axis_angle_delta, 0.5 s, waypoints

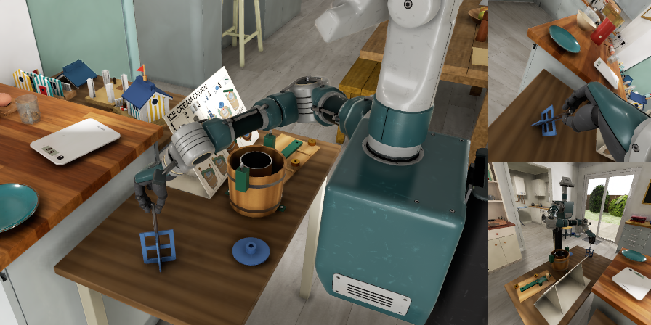R 552 -119 182, 1 1 -100, 100 -1 1, 6, tips 15 36 125, 24 58 126, 6 57 125, -10 40 67, -21 39 60. Base. Camera 19 568 890, 33 -75 -56, -91 -41 2

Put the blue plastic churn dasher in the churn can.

position: 0.0 0.0 0.0; gripper: 0.0; thumb: 0.1 1.3 -0.4; index: -0.1 -0.7 -0.2; middle: 0.0 -0.7 -0.2; ring: 0.0 0.0 -0.3; little: 0.1 0.0 -0.3
base: 0.0 0.0 0.0
